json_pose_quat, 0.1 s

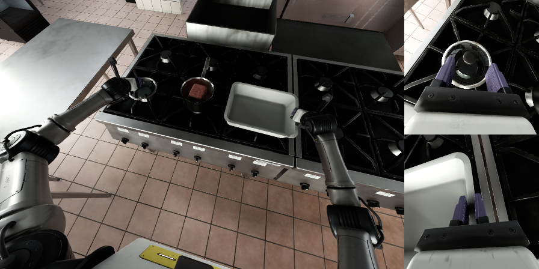R 706 -343 136, 77 5 -64, -3 -99 -11, 16. L 652 506 178, 80 25 -54, 30 -95 0, 64. Base. Camera 218 16 698, 40 11 -91, 26 -97 0
{"right": {"position": [0.706, -0.343, 0.136], "rotation": [0.042, -0.905, 0.035, -0.422], "gripper": 0.016}, "left": {"position": [0.652, 0.506, 0.178], "rotation": [0.074, -0.869, -0.133, -0.471], "gripper": 0.064}, "base": [0.000, 0.000, 0.000]}

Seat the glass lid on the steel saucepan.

{"right": {"rotation": [0.040, -0.905, 0.034, -0.422], "gripper": 0.013}, "left": {"position": [0.667, 0.511, 0.172]}}
